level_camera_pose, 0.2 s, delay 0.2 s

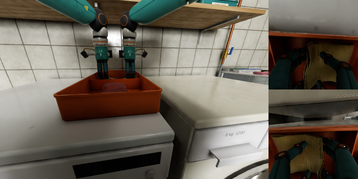R -24 89 447, -1 100 9, 16 9 -98, 31, tips 0 -26 145, 12 21 147, -12 23 146. L -138 90 427, 0 100 9, -17 -9 98, 31, tips 0 26 145, 12 -22 147, -12 -22 147. Base. Head -10 18. Camera 121, 0 31 95, 100 0 0
R494522362499600509516509402031t500500500i500500500m500500500 L465522357500600509483491598031t500500500i500500500m500500500 B500500500 E500500

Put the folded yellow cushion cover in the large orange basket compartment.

R494522361498600508516508402051t500491500i500512500m500511500 L465522356500600509483492598051t500509500i500488500m500488500
